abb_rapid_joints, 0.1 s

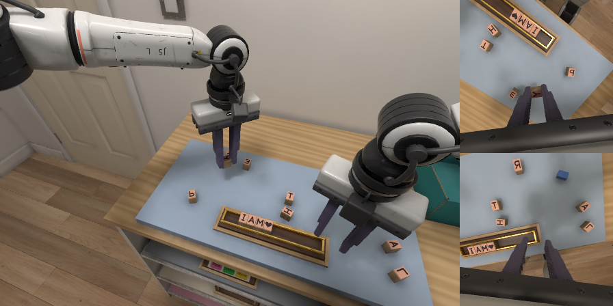R joints 113 34 -117 119 -79 69 -75, 377 -125 100, 1 1 -100, -44 -90 -1, 38. L joints 103 24 -108 84 -77 79 -85, 513 113 112, 0 1 -100, -61 79 0, 23. Torso joints 340. Base. Camera 149 19 511, 69 16 -71, 23 -97 0
T_ROB_R: MoveAbsJ [113.4,33.8,-117.2,118.8,-79.1,68.9,-75.5], vmax, fine, tool0;
T_ROB_R: g_MoveTo 38.0;
T_ROB_L: MoveAbsJ [102.8,23.9,-107.7,84.0,-77.3,79.3,-85.3], vmax, fine, tool0;
T_ROB_L: g_MoveTo 23.0;
Set_torso [339.6];
Set_base [0.0,0.0,0.0];

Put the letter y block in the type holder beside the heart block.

T_ROB_R: MoveAbsJ [114.5,46.4,-119.8,123.6,-81.9,71.7,-107.8], vmax, fine, tool0;
T_ROB_L: MoveAbsJ [104.1,19.7,-107.9,90.1,-76.2,77.4,-60.5], vmax, fine, tool0;
T_ROB_L: g_MoveTo 14.0;
Set_base [-0.1,0.0,0.0];
